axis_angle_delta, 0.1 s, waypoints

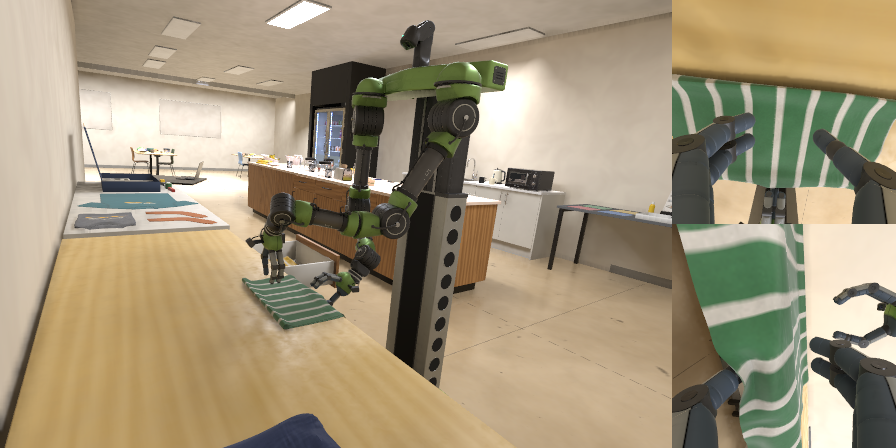R 409 9 799, 98 -1 -18, 18 0 98, 51, tips 0 -34 146, 12 34 147, -12 34 147. L 585 6 892, 0 0 -100, -1 -100 0, 57, tips 0 38 146, 12 -37 147, -12 -36 147. Base. Camera 1034 1042 1309, -54 -82 -21, -84 54 7

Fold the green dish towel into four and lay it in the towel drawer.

right position: -0.5 0.0 0.4; rotation: -0.25 0.97 0.03 0.3; gripper: 4.1; thumb: 0.0 0.6 0.0; index: 0.0 -0.5 0.0; middle: 0.0 -0.6 0.0
left rotation: -0.68 -0.71 0.16 0.3; gripper: 5.8; thumb: 0.0 0.0 0.0; index: 0.0 0.0 0.0; middle: 0.0 0.0 0.0
base: 0.0 0.0 0.0
